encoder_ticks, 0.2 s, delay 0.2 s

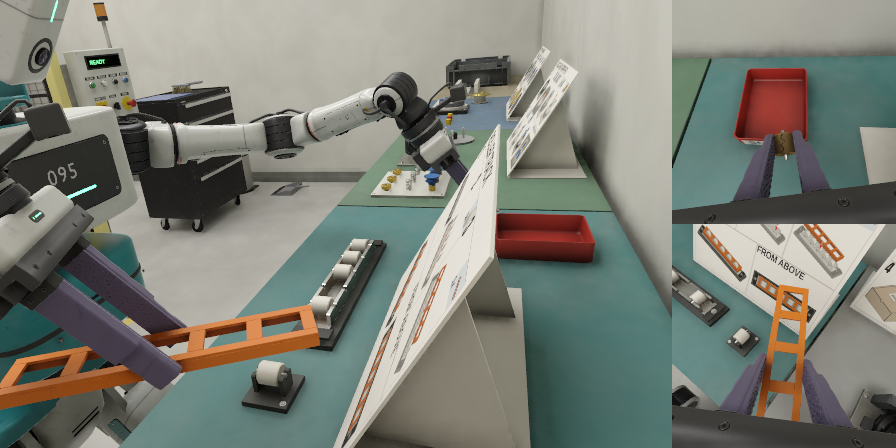R joints 73 61 -41 133 -95 95 38, 428 -199 157, 49 26 -83, 47 -88 1, 49. L joints 79 44 -61 74 -123 76 34, 703 355 91, 59 7 -80, 14 -99 2, 26. Torso joints 273. Base. Camera 695 -479 402, -30 88 -37, 95 28 -10
2879,2737,1585,3560,964,3131,2483,49,2948,2548,1349,2888,645,2917,2429,26,273,0,0,2048

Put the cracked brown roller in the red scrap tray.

2878,2739,1586,3559,966,3129,2482,39,2987,2441,1343,2648,627,2838,2334,0,273,0,0,2048
